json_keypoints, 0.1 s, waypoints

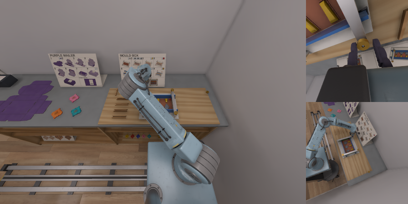R 617 246 92, 0 1 -100, 18 98 1, 33. Base. Head 0 54. Camera 13 184 741, 59 0 -81, 0 -100 0
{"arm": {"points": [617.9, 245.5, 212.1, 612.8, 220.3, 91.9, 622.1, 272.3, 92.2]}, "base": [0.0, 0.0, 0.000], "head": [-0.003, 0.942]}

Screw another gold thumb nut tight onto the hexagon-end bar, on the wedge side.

{"arm": {"points": [617.8, 246.3, 212.2, 613.0, 220.9, 92.1, 622.0, 272.9, 92.3]}, "base": [0.0, -0.3, 0.000], "head": [-0.008, 0.941]}
